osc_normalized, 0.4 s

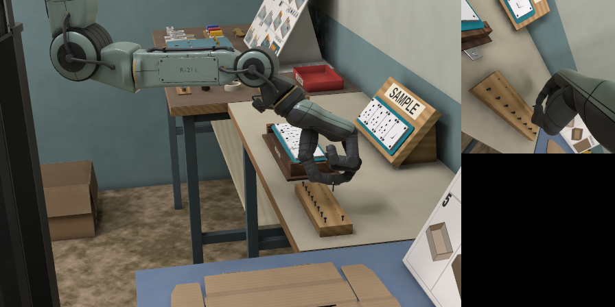R 574 -101 60, 10 -43 -90, 97 23 0, 0, tips 22 46 128, 25 64 131, 8 53 85, -14 49 76. Base. Camera 528 -1388 619, -10 93 -36, 99 9 -4

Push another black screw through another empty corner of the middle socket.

[-0.092, 0.572, 0.009, 0.000, 0.000, 0.000, 1.00, 0.000, 0.000, 0.000, 0.000, 0.000, 0.000, 0.000, 0.000, 0.000, 0.000, 0.000, 0.000, 0.000, 0.000, 0.000]
